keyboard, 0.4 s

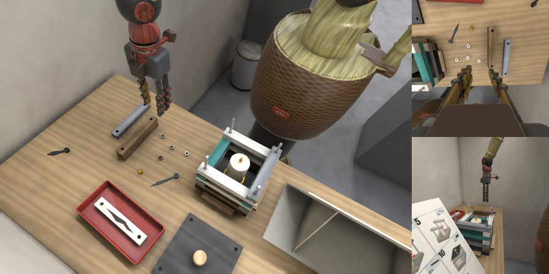R -99 517 448, 1 100 0, -86 1 52, 44. Base. Camera 695, 7 83 55, 100 -8 0

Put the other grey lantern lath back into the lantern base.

> a77 f57 w47
